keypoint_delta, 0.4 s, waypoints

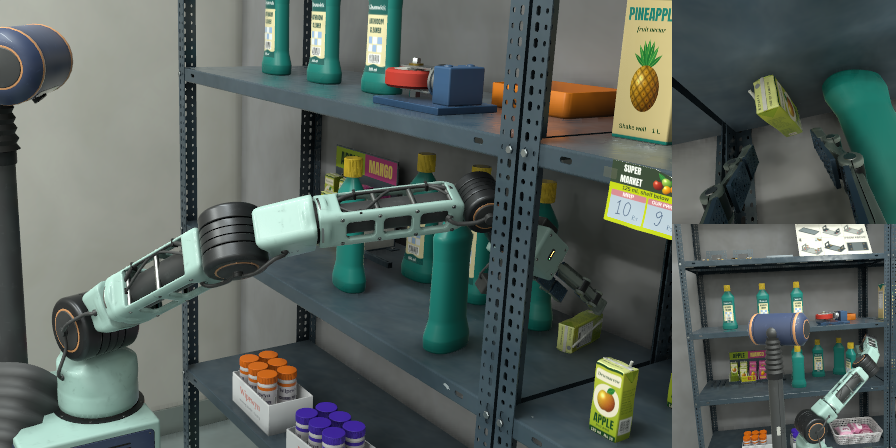R 397 443 1284, 66 63 42, -56 4 82, 67. Base. Camera 532, 1 25 97, 100 -3 0

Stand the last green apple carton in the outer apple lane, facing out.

R505501503497504498500499500 B500500500
